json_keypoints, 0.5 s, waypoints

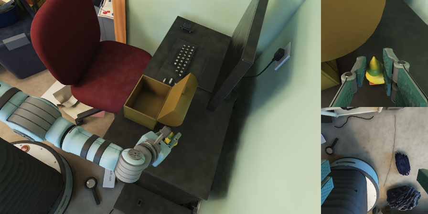R 454 -212 686, 0 0 -100, 0 -100 0, 120. L 615 389 783, 27 74 -62, 94 -35 0, 26. Camera 599 130 1411, -8 48 -87, 91 39 13
{"right": {"points": [454.2, -212.4, 805.7, 454.2, -142.4, 685.7, 454.1, -282.4, 685.7]}, "left": {"points": [581.8, 300.6, 856.8, 636.1, 381.3, 782.7, 593.1, 397.2, 782.8]}}

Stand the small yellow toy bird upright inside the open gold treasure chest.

{"right": {"points": [454.2, -212.4, 805.6, 454.2, -142.4, 685.6, 454.1, -282.4, 685.6]}, "left": {"points": [579.4, 291.6, 864.5, 628.3, 374.2, 790.5, 596.1, 386.2, 790.5]}}
